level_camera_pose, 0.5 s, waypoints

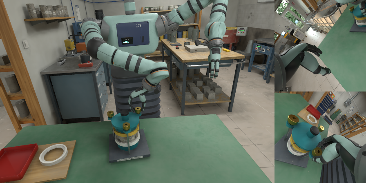R -24 399 672, -1 100 0, -99 -1 16, 29, tips 11 18 105, 21 59 106, 5 59 106. L 327 270 737, 0 100 0, 18 0 98, 55, tips 13 -5 105, 20 -73 106, 5 -73 105. Base. Camera 574, -3 42 91, 100 7 0
R494600418499600500401499516029t500500500i500500500m500500500 L582568434500600500518500598055t500500500i500500500m500500500 B500500500

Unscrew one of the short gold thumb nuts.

R494600418500600500473500596032t501500500i499502500m500501500 L582568434500600500518500598056
